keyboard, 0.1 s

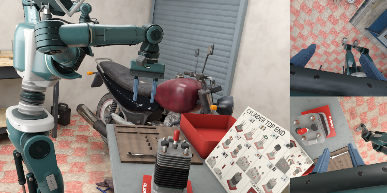R 27 268 985, 0 100 0, -100 0 4, 45. L -335 221 1822, 0 100 0, 57 0 -82, 110. Base. Camera 592, 3 26 97, 99 -12 0

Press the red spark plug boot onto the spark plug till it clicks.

esc
